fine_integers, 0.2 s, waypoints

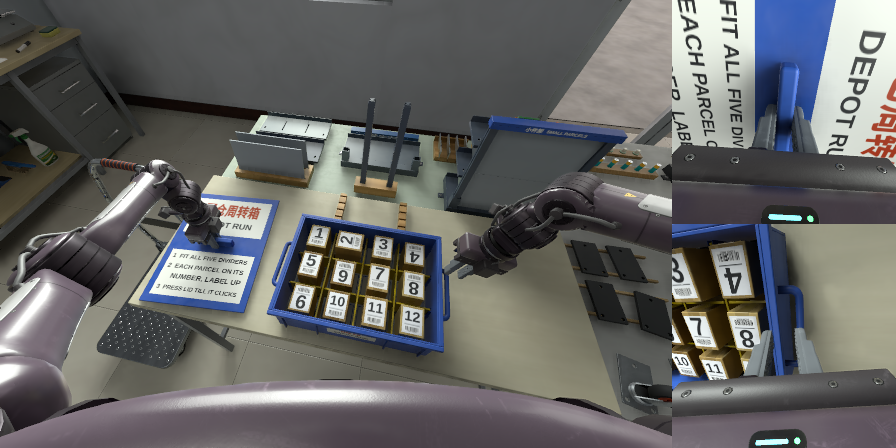R 409 -284 933, 5 25 -97, -20 -95 -25, 24. L 572 371 806, 0 0 -100, 99 -12 0, 16. Base. Head 0 54. Camera 129 0 1514, 58 0 -81, 0 -100 0
40934,-28419,93268,-28715,2948,-384,2375,57188,37096,80611,23467,20848,4,1582,0,0,0,-11,9427

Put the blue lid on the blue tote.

40972,-28379,93265,-28703,2945,-396,2375,57160,37052,84260,23470,20786,68,0,5,0,-3,-7,9429
